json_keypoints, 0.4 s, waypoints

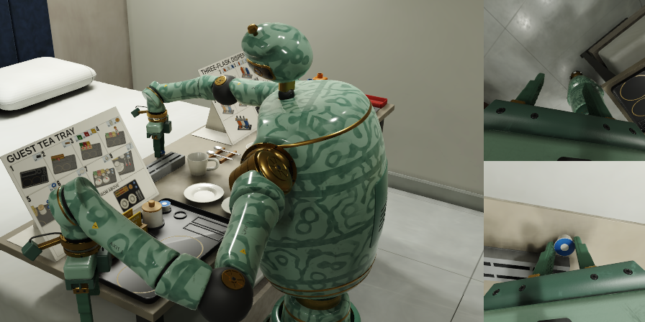R 656 -429 29, 0 -1 -100, 15 -99 1, 35. L 329 532 197, 0 0 -100, 38 -93 0, 70. Base. Camera -199 1261 903, 28 -85 -44, -95 -31 0
{"right": {"points": [656.0, -427.1, 149.4, 652.4, -401.6, 29.1, 660.3, -455.5, 29.7]}, "left": {"points": [328.9, 532.0, 317.2, 346.0, 490.0, 197.4, 312.0, 573.2, 197.1]}, "base": [0.0, 0.0, 0.000]}

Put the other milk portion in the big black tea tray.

{"right": {"points": [616.1, -411.1, 199.7, 613.7, -390.3, 79.4, 620.4, -434.3, 79.9]}, "left": {"points": [327.8, 531.1, 317.5, 345.6, 490.5, 197.3, 311.6, 573.7, 197.8]}, "base": [0.1, 0.6, 0.001]}
